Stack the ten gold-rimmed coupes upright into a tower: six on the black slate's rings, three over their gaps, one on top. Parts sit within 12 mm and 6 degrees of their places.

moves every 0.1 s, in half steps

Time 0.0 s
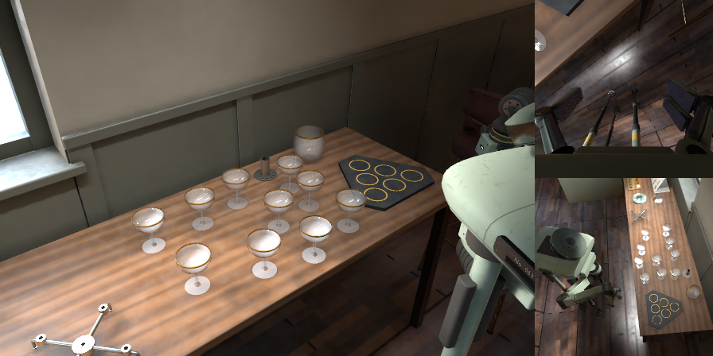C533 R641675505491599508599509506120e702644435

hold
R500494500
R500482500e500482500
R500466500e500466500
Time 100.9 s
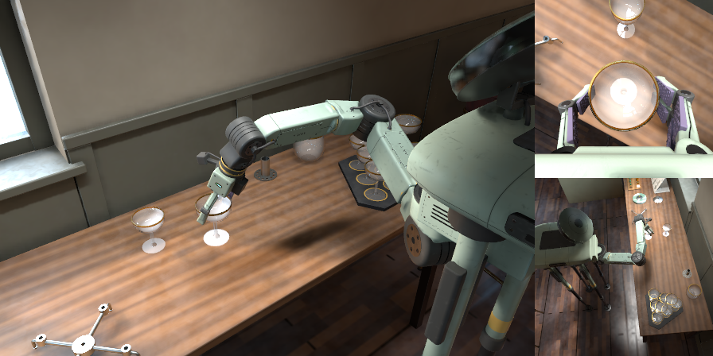C533 R464672481462591518544500590089e566628513

R575470576501528498500
R579480577501530498500e582496508
R583490579498532499500
R582494576498532499500
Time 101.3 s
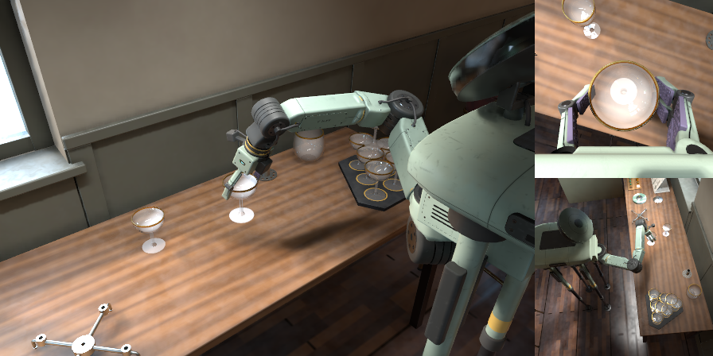C533 R481667497467591526562500578089e584627515

R584494577501532498500
R583492573501530498500
R587492574501532498500
R584494571500532500500
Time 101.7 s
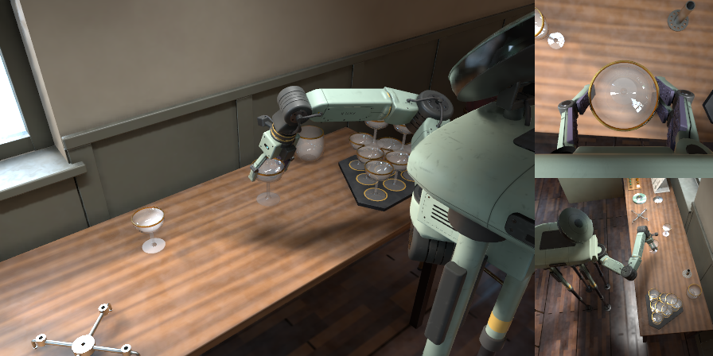C533 R499665513474591532579500562089e602626513

R587494570500532500500
R588492568501532498500e569508483
R589492566501532498500
R589494566501532498500
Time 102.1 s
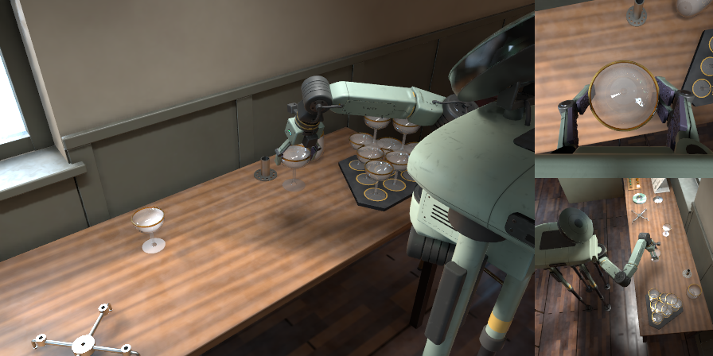C533 R518664528483591538591500541089e617628509

R589492565500532500500
R592492564500534500500
R591492561500532500500
R595492563501532498500
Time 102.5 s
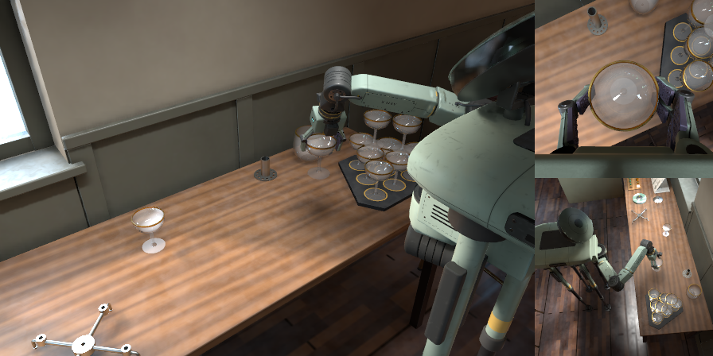C533 R538663542492591541598501518089e630628503

R594492560501532498500
R594492558501532498500
R594492558500530500500
R594492558500530500500
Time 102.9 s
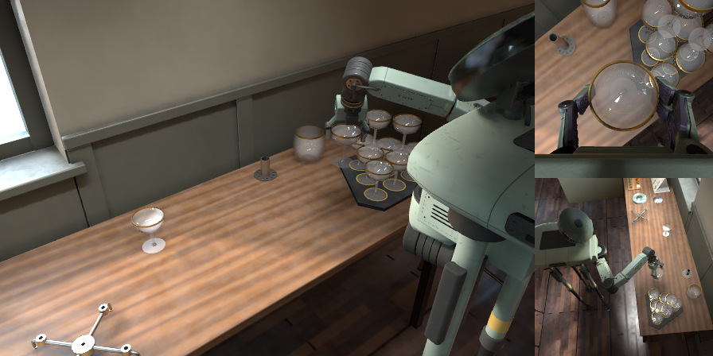C533 R556661554501591541600500498089e638628497

R597494557501530498500e529506480
R595492556503528499500
R592494553500526500500
R587494550500526500500
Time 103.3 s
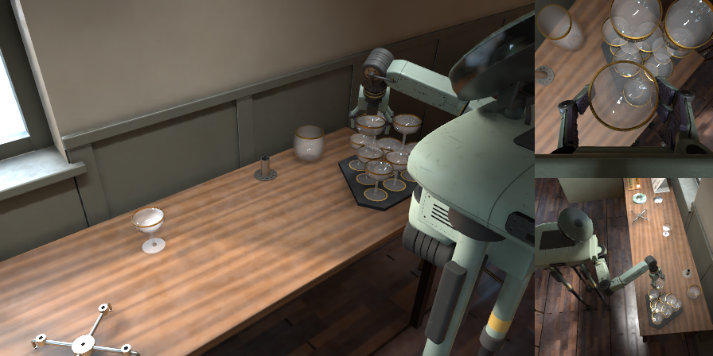C533 R579660568510591540597500474089e644629493

R570496540501520498500
R554498531503516499500
R538500522503512499500
R523500513
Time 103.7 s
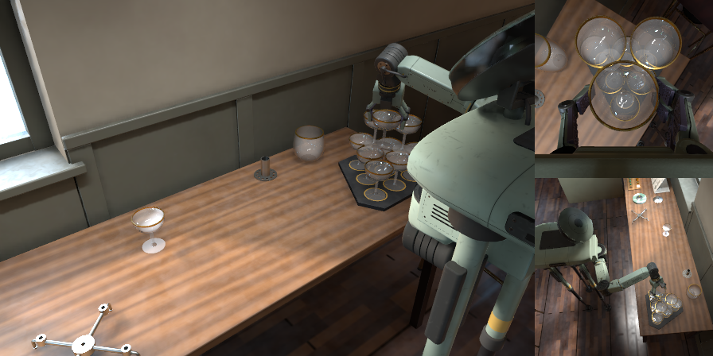C533 R591659574515591539593500462089e645629492

R509500504500502500500
R502498501
hold
hold
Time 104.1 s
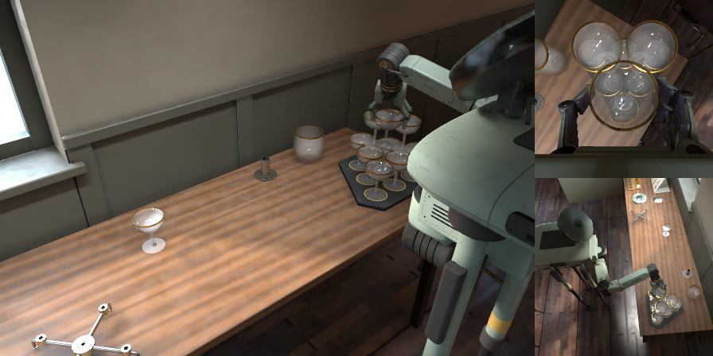C533 R593659575516591538592500461089e645629491

R500510500
R500524500
R500536500
R498538499
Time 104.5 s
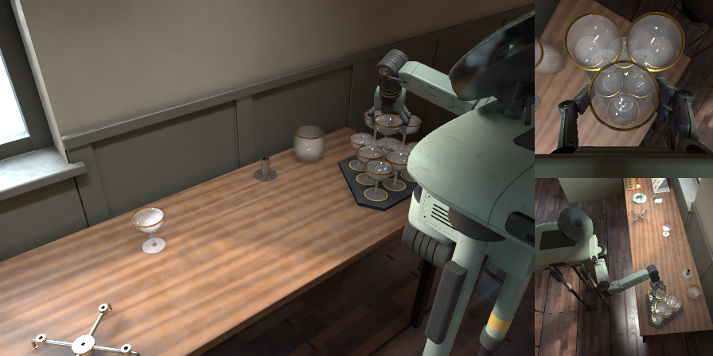C533 R593665576516591538592500461089e646631492

R499536497
R501530498
R500518500
R500510500
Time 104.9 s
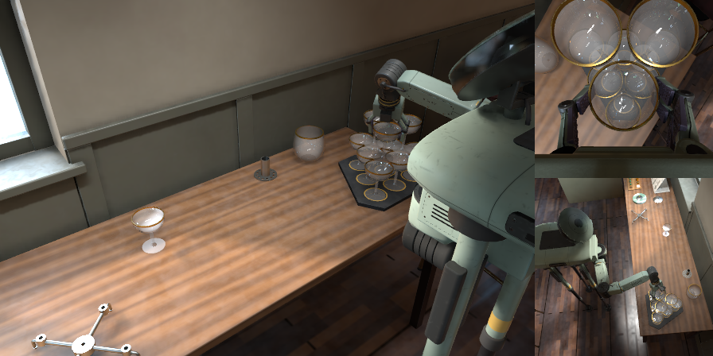C533 R593671575516591538592500461089e648634491

R500504500
hold
hold
R500502500500500500513
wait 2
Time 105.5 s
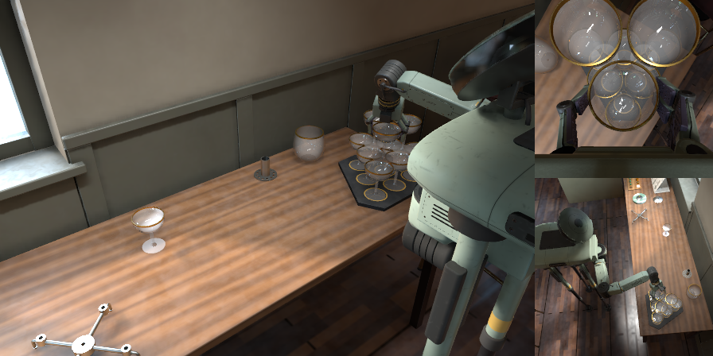C533 R593671575516591538592500461095e648635492

hold
hold
hold
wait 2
R500484500
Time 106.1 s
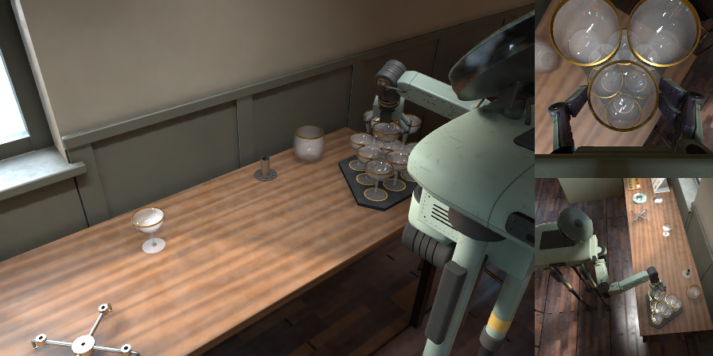C533 R593671575516591538592500461103e648635491

R500466500
R496444498
R492428499500498500511
R477428496500494500500
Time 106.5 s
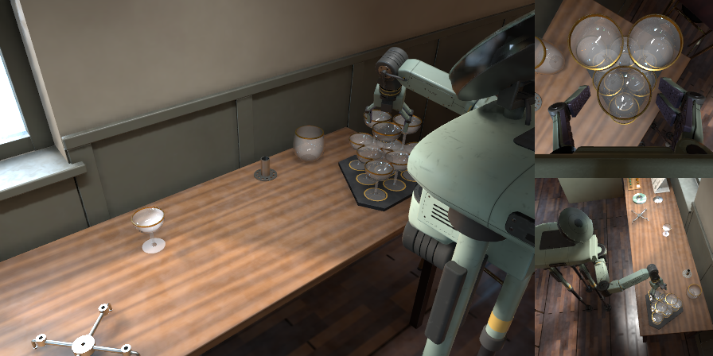C533 R592660575516591539592501461103e645629491

R459442493501490498500
R434466486501484498500
R412482480500478500500
R401494477500474500500e465500528
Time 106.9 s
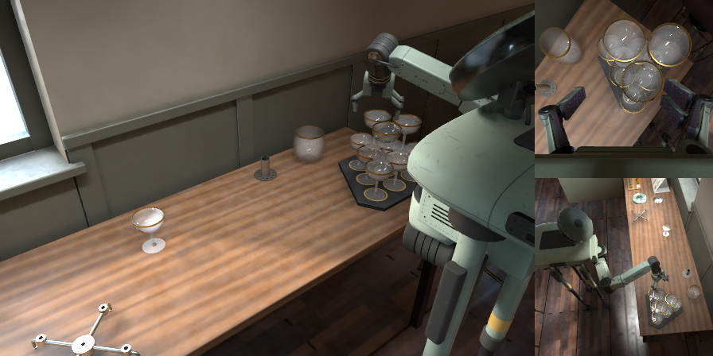C533 R579651572512591540596500472114e639624495

R393500476500472500500e462504531
R392506473500472500500
R396510473502472501500
R396514473502472501500
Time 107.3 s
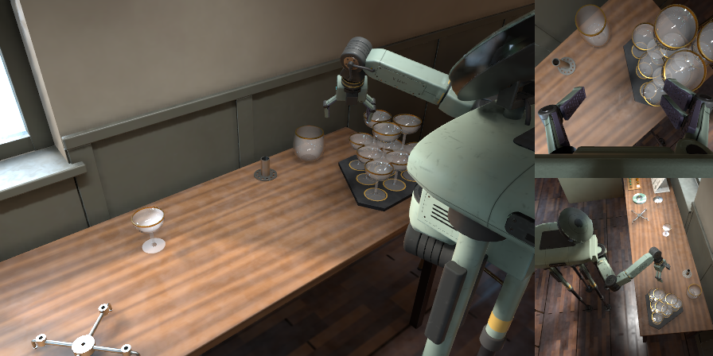C533 R556652567503590542600500493114e630624501

R395518470500472500500
R396518468500472500500
R396518468501470503500
R397518466501472503500
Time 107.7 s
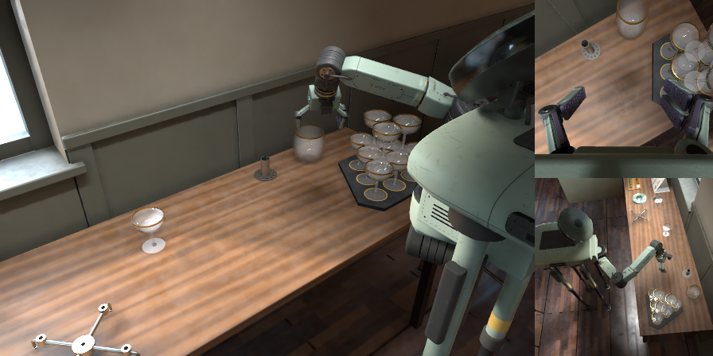C533 R533656560494590543599500514114e620625507

R397518466502472501500
R399518465500472500500
R398518463499472502500
R398518463501474503500e435516521
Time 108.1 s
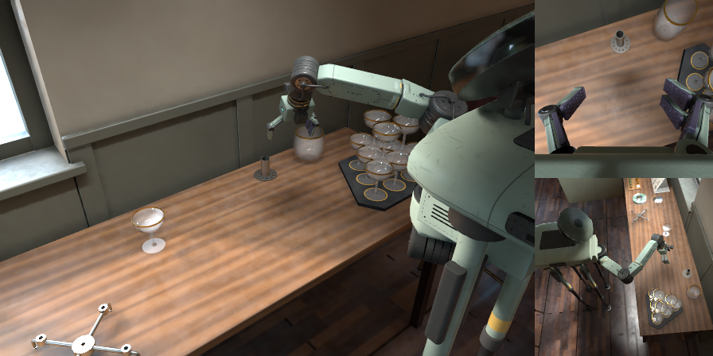C533 R514659553487590541595499532114e606626512

R399518461502474501500
R401518462502474501500
R402518460501474503500
R401518457501476503500
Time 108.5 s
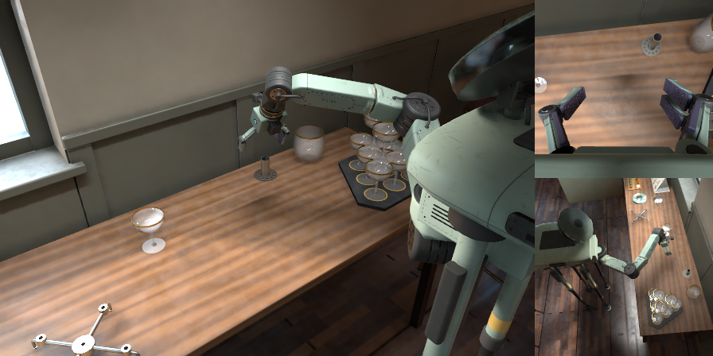C533 R489664544477590538585500552114e591629515

R401518457502476501500
R402518456502476501500
R403518456499476502500
R401518453499476502500
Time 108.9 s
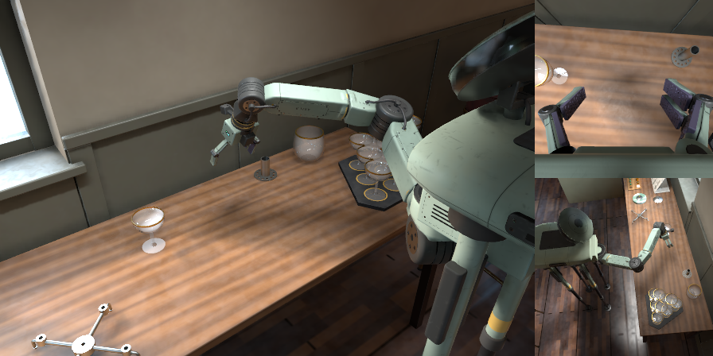C533 R468668534471590533575500566114e574631515

R401518453501476503500
R402518454501476503500
R402518454501478503500
R403520452501478503500
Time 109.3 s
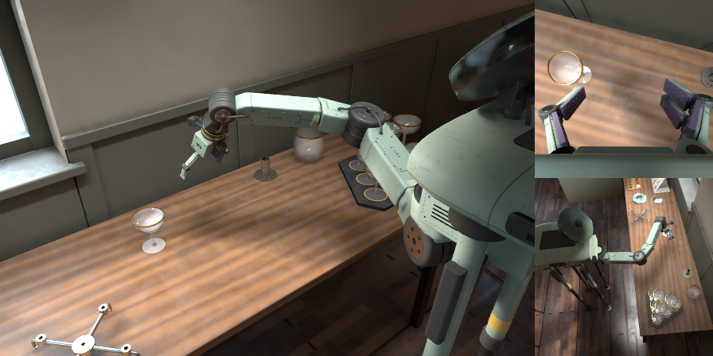C533 R446672524465589528562500578114e557634512

R403520452501478503500
R405526453501480503500
R411532455501482503500
R417538456501482503500
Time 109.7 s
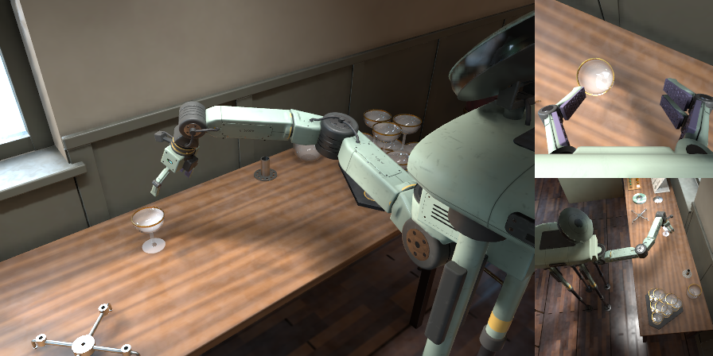C533 R426678513461589522550500587114e539638505

R425542462501484503500
R439542470501488503500
R453536477501492503500
R469524486502494501500
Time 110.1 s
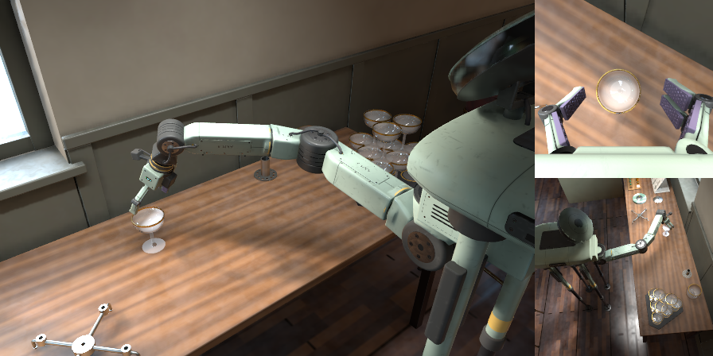C533 R412686506458589519541500591114e528643497

R484514493502496501500
R493506497
hold
hold
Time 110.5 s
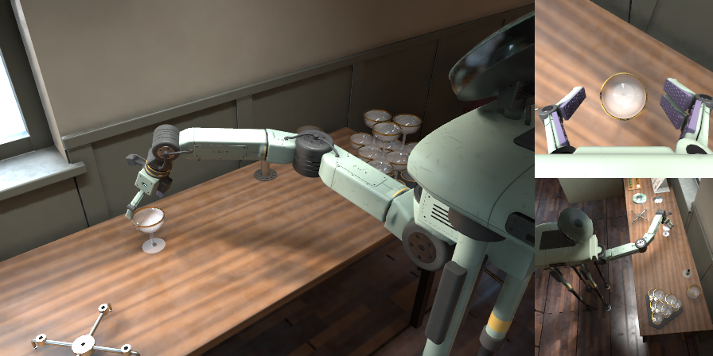C533 R410688505458589518539500592114e526644496

R500500500
R500502500
R503510499
R505522498
R504538500
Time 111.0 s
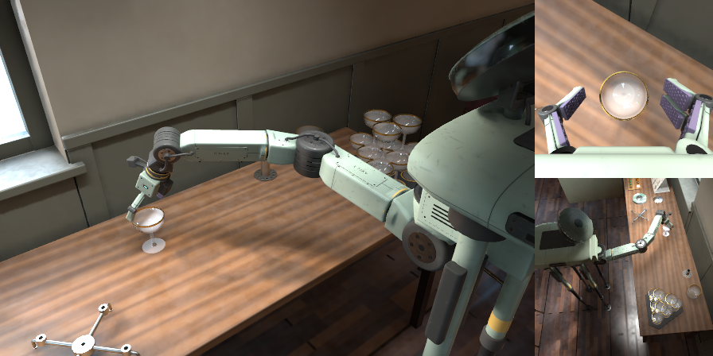C533 R410691505457589518539500592114e526645497

R503548499
R500546500
R501540498500500500490
R500528500
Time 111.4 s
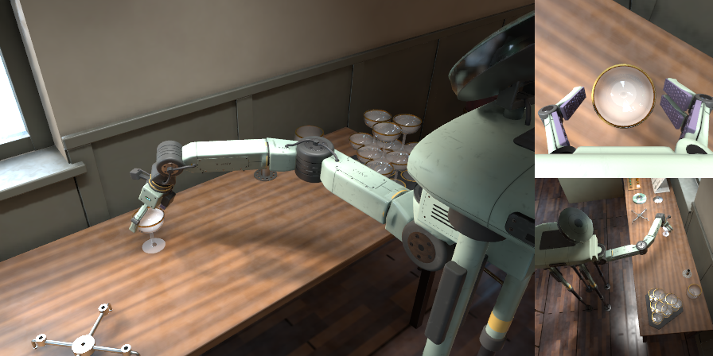C533 R411700505457589519539500592113e527650498

R500516500
R500508500
hold
R500502500500500500481
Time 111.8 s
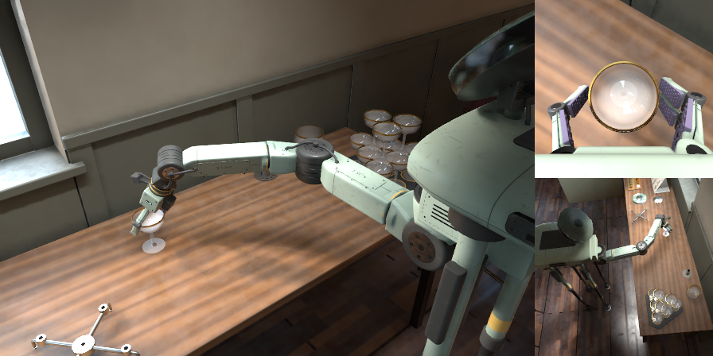C533 R411702505457588519539500592104e527651498

hold
R500500500
hold
hold
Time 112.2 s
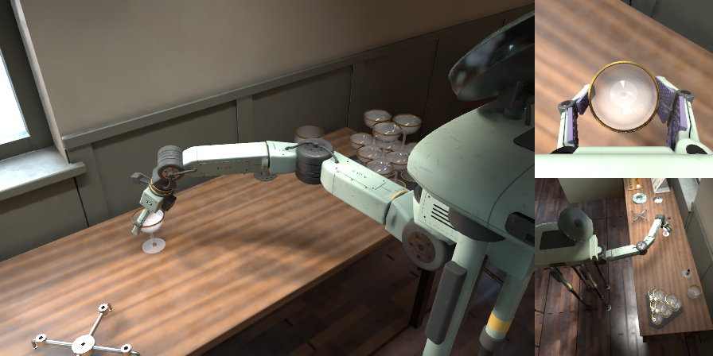C533 R411703505457588519539500592089e527651498

hold
R500500500500500500491
hold
hold
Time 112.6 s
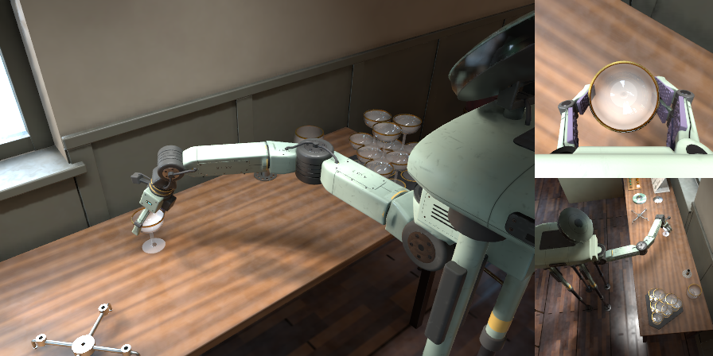C533 R411703505457588519539500592089e527651498

hold
R500484500
R502466501
R505442502
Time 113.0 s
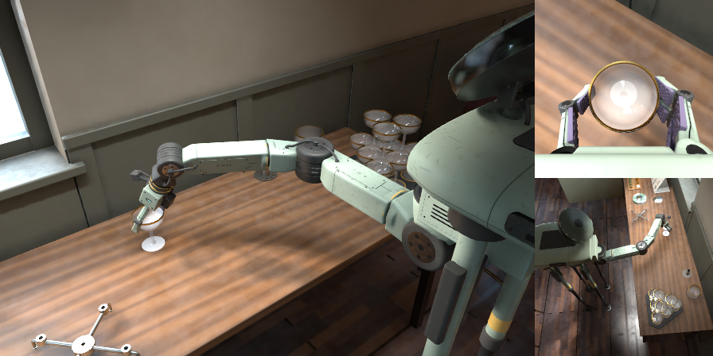C533 R411700505457589519539500592089e527649498

R513424506500502500500
R530416516500504500500e525466513
R549416527500506500500
R565426536498510499500
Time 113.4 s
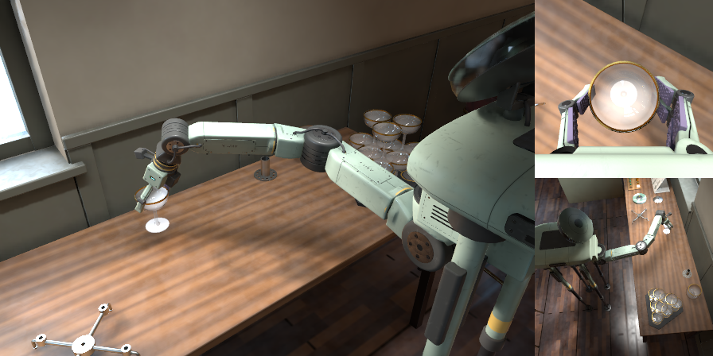C533 R417683508458588520542500591089e533642501

R573434537498512499500
R580442541500512500500
R585450545500512500500
R588458548498514499500
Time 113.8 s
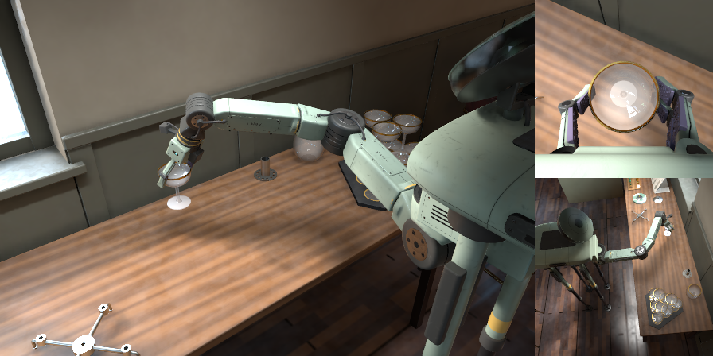C533 R434669517459588524550500587089e548634508

R589466547499514497500
R592470548501516498500
R594474549498518499500
R592476548498516499500
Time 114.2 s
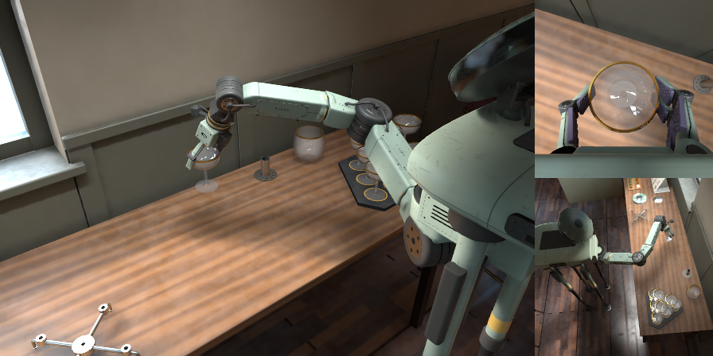C533 R451663526462588528558500581089e565630513

R592476548501516498500
R596474550501518498500
R593474546498520499500
R595474547498520499500e572496502
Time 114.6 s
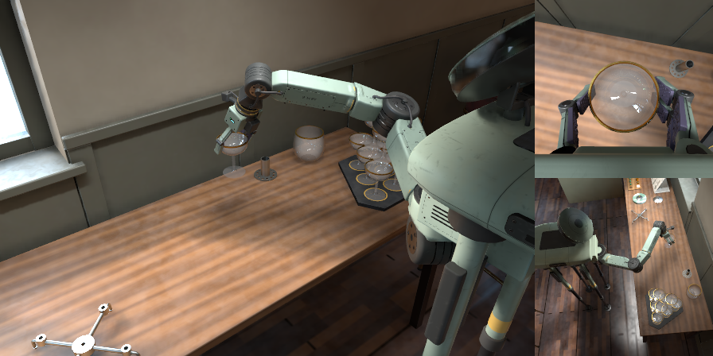C533 R471658536466588532568500573089e581627515

R595474547500520500500
R595476547500520500500
R595474547499520497500
R596474545499520497500
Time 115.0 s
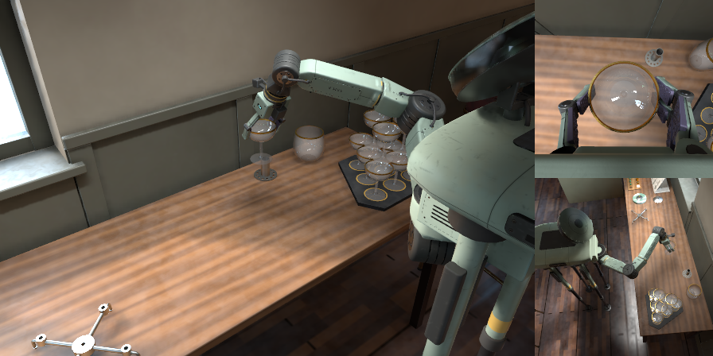C533 R492653546470588536578500562089e597626514

R596474545500520500500
R595476543500520500500
R595474543500520500500
R597474544501522498500
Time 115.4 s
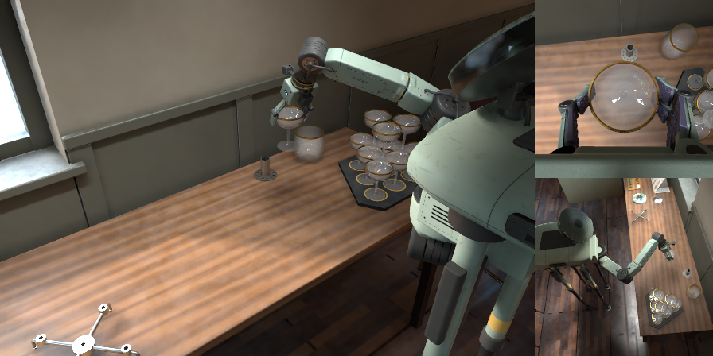C533 R515647557477588541587500548089e611625510

R597474542501522498500
R594474540500520500500
R596474541500520500500
R598474540500522500500e540498481
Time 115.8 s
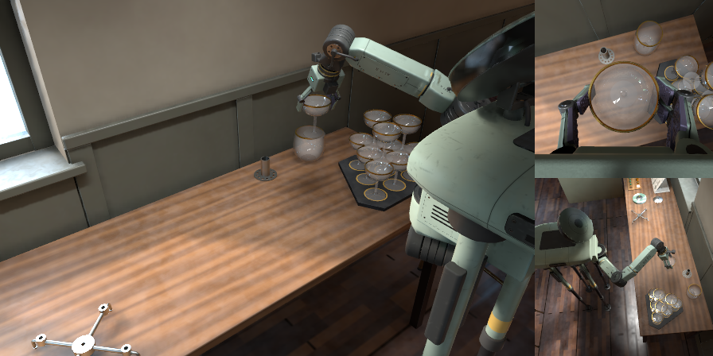C533 R536641566484588544594500534089e621623505

R599474538500522500500
R595476537501520498500
R599474538501522498500
R596478535500520500500
